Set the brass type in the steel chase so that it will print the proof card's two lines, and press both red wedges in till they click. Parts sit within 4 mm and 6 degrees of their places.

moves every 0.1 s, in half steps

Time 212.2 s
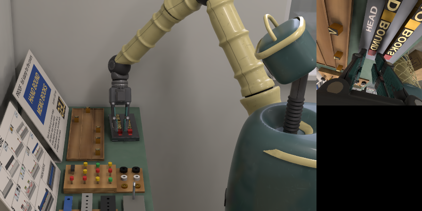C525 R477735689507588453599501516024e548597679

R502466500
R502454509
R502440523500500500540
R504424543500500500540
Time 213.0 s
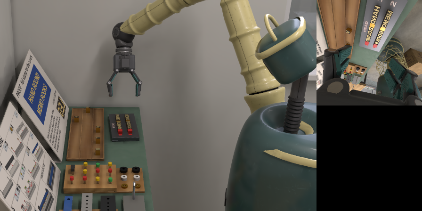C525 R479707706507588453599501515101e560591677

R504480531
R501496514
hold
hold
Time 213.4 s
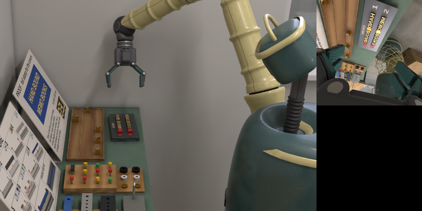C525 R479704711507588453599500515111e560592679

hold
hold
hold
hold
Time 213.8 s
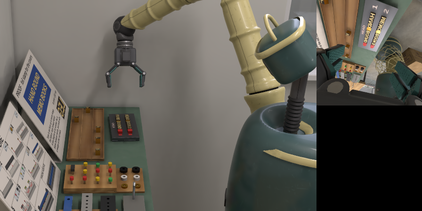C525 R479704711507588453599500515111e560592679

hold
hold
hold
hold
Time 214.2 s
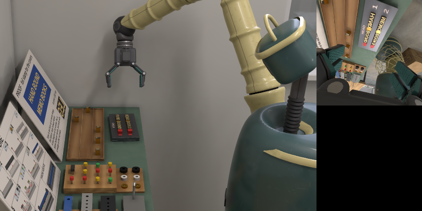C525 R479704711507588453599500515111e560592679

done
